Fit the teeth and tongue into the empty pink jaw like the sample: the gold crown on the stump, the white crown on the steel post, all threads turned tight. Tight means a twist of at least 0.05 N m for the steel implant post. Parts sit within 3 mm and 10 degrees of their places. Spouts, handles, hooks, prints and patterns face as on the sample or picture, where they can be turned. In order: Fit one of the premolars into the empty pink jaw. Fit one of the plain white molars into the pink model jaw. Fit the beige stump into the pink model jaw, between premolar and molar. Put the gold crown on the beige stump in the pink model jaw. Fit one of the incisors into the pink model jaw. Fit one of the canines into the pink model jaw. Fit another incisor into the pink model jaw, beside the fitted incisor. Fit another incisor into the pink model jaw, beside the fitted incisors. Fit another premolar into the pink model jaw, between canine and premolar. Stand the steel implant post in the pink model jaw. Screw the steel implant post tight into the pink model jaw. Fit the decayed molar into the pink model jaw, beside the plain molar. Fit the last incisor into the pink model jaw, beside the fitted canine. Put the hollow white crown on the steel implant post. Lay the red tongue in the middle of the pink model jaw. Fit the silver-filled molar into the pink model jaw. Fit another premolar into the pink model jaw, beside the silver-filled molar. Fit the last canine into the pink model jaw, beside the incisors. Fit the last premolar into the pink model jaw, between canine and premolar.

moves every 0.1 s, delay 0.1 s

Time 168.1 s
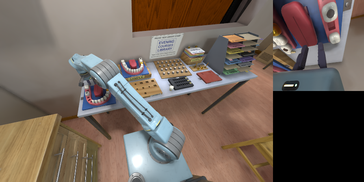C551 R411639382500600500402500481029e470566327 E486551

R526507542500511500500
R524511540500510500500
R520513534500509500500
R514514524500507500500
R508513514500504500500
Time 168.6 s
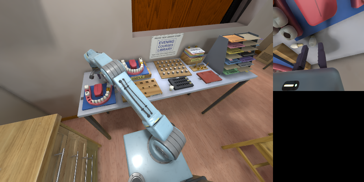C551 R424644402500600500400500500029e475574339 E486551

R503507505
hold
R500500500
hold
R500500500500499500500
R500498499500494500500
R500497498500487500500
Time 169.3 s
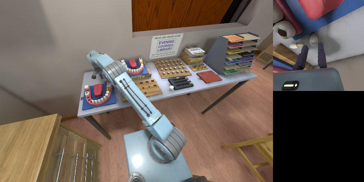C551 R425646405500600500400500501029e475577342 E486551

R500498497500479500500
R501499497500472499504
R501500496500469499500
R502500496499469500500
R502500497499469500500
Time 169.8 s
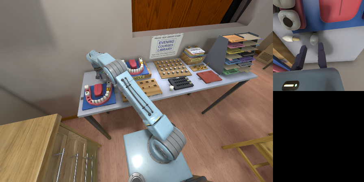C551 R426645403500600500408500461033e477575342 E486551

R502500497500469500500
R502500497500469500500
R503499498500469500500
R503500498500468500500
R504501498500469500500
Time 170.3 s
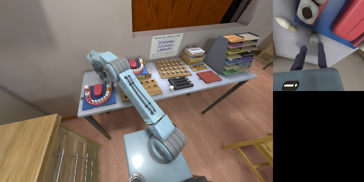C551 R427645402500600500445500417033e480573343 E486551

R504500499500472500500
R503500499500475500500
R502501499500480500500
R501502500500486500500
R501502500500492500500
